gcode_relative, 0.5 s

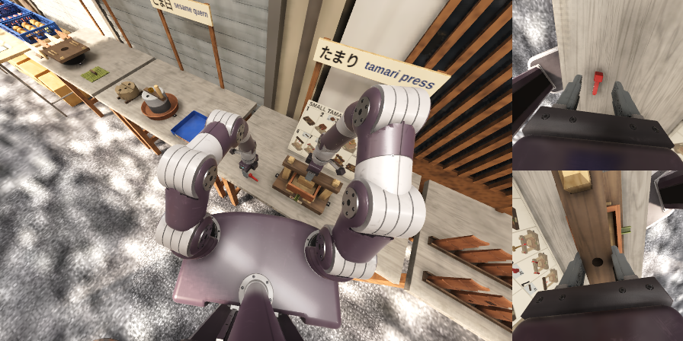R 396 -192 188, 0 -1 -100, -90 44 -1, 48. L 440 100 59, 0 -1 -100, 86 -50 0, 56. Base. Camera 8 8 869, 48 6 -88, 13 -99 0

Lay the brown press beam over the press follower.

T1 G91 G1 X-0.5 Y0.2 Z0.0 A0.0 B0.0 C0.0 S69.9
T2 G91 G1 X-0.3 Y0.0 Z0.1
